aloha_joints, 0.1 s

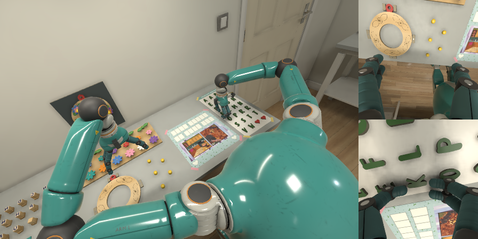R joints 104 77 -71 112 -86 86 71, 488 -233 5, -2 0 -100, -98 21 2, 37, tips 0 -28 130, 12 26 131, -12 26 131. L joints 106 101 -37 115 -60 115 -39, 385 339 235, 0 -1 -100, 0 -100 1, 126, tips 0 75 145, 12 -74 147, -12 -74 147. Torso joints 342. Base. Camera -43 298 717, 66 -30 -69, -55 -82 -17
[1.850, 1.755, -0.642, 1.998, -1.048, 2.014, -0.677, 1.00, 0.000, 0.075, 0.145, 0.012, -0.074, 0.147, -0.012, -0.074, 0.147, 1.818, 1.350, -1.243, 1.956, -1.501, 1.496, 1.245, 0.29, 0.000, -0.028, 0.130, 0.012, 0.026, 0.131, -0.012, 0.026, 0.131, 0.342, 0.000, 0.000, 0.000]

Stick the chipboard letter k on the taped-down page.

[1.850, 1.755, -0.642, 1.999, -1.048, 2.014, -0.677, 1.00, 0.000, 0.075, 0.145, 0.012, -0.074, 0.147, -0.012, -0.074, 0.147, 1.814, 1.349, -1.244, 1.956, -1.505, 1.492, 1.245, 0.29, 0.000, -0.027, 0.129, 0.012, 0.026, 0.131, -0.012, 0.026, 0.131, 0.342, 0.000, 0.000, 0.000]
